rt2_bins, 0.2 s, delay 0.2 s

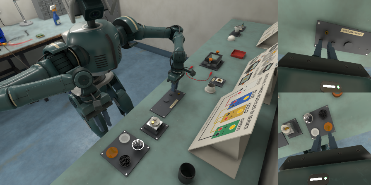R 353 -271 158, 33 -4 -94, -13 -99 -1, 24. L 400 218 40, -1 1 -100, -3 -100 -1, 18. Base. Camera 714 -489 671, -48 58 -66, 79 62 -3

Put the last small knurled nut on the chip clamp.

0 128 128 128 128 128 128 199 136 128 126 128 128 128 213 128 128 128
